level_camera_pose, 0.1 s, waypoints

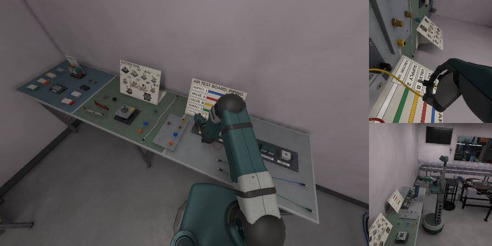R 130 783 610, 41 49 77, -78 -25 57, 0, tips 17 36 106, 20 57 107, 6 45 63. Base. Head 18 55. Camera 1799, 0 82 58, 100 0 0
R532696402541549577422475557000t500500500i500500500m500500500 B500500500 E500500

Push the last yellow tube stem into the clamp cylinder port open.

R534699406544543579419480556000t503519489i502482488 E500499
